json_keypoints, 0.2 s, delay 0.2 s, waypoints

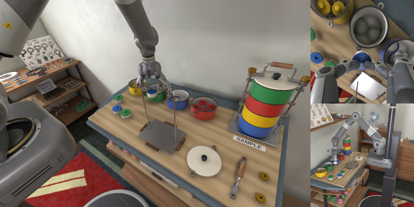R 621 53 138, 4 8 -100, 58 -81 -4, 9, tips 0 -18 157, 30 103 174, 0 14 160, -30 106 171. Base. Camera 115 -411 582, 58 52 -62, 60 -79 -11
{"arm": {"points": [615.9, 43.3, 257.7, 612.6, 64.7, 138.8, 629.3, 41.0, 137.6], "thumb": [0.0, -18.5, 157.2], "index": [30.3, 102.7, 173.6], "middle": [0.0, 13.9, 159.6], "ring": [-30.3, 105.7, 171.3]}, "base": [0.0, 0.0, 0.000]}

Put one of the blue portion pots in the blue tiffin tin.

{"arm": {"points": [693.1, -43.1, 256.1, 694.8, -17.4, 138.5, 711.2, -28.8, 138.0], "thumb": [0.0, -13.7, 154.9], "index": [30.3, 108.0, 169.9], "middle": [0.0, 5.9, 156.1], "ring": [-30.3, 99.9, 173.9]}, "base": [-0.2, 0.0, -0.001]}
